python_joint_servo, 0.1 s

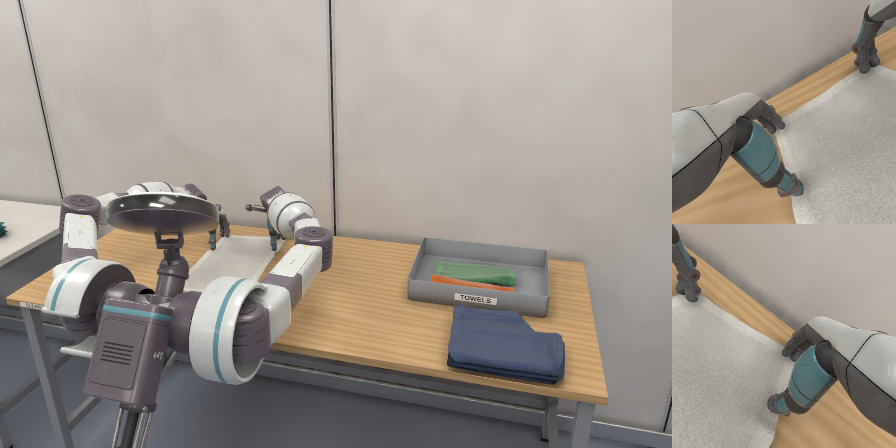R joints 125 5 -87 47 65 -58 39, 1049 98 822, 1 4 -100, 99 16 1, 78, tips 22 9 153, 29 107 154, 5 107 154. L joints -42 138 68 70 82 -46 39, 1005 330 823, 1 -5 -100, -100 -5 -1, 100, tips 22 3 153, 30 -117 155, 6 -119 154. Torso joints 252. Base. Camera -904 -743 1799, 88 27 -40, 28 -96 -2
right.servo_j([2.181, 0.087, -1.514, 0.818, 1.137, -1.019, 0.686])
right.gripper.move(0.078)
right.move_thumb(0.022, 0.009, 0.153)
right.move_index(0.029, 0.107, 0.154)
right.move_middle(0.005, 0.107, 0.154)
left.servo_j([-0.731, 2.405, 1.193, 1.218, 1.436, -0.808, 0.674])
left.gripper.move(0.100)
left.move_thumb(0.022, 0.003, 0.153)
left.move_index(0.030, -0.117, 0.155)
left.move_middle(0.006, -0.119, 0.154)
torso.move(0.252)
base.move(0.000, 0.000, 0.000)

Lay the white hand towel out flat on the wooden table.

right.servo_j([2.179, 0.086, -1.515, 0.816, 1.135, -1.016, 0.686])
right.gripper.move(0.073)
right.move_thumb(0.022, 0.016, 0.153)
right.move_index(0.030, 0.104, 0.154)
right.move_middle(0.005, 0.106, 0.154)
left.servo_j([-0.734, 2.408, 1.194, 1.211, 1.441, -0.809, 0.667])
left.gripper.move(0.086)
left.move_thumb(0.022, -0.009, 0.154)
left.move_index(0.030, -0.109, 0.155)
left.move_middle(0.006, -0.114, 0.154)
